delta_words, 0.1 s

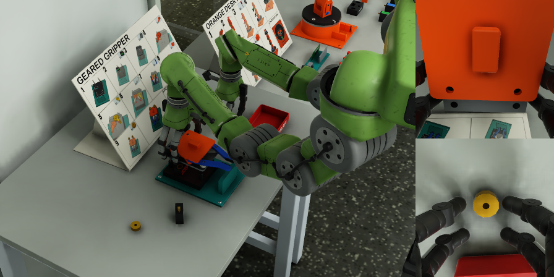R 60 1261 1488, 0 100 0, 51 0 86, 35, tips 19 -25 147, 18 25 147, -18 24 147, -18 -25 147. L -77 1193 1292, 0 100 0, -50 0 -87, 89, tips 18 54 147, 18 -52 147, -18 -51 147, -18 54 147. Base. Camera 2130, 0 67 74, 100 0 0

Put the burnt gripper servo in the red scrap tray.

R up 8 near 1 open 1t500499500i500500500m500500500r500500500 L left 1 up 15 near 1 tipaway 0 close 15t500482500i500526499m500524499r500474500
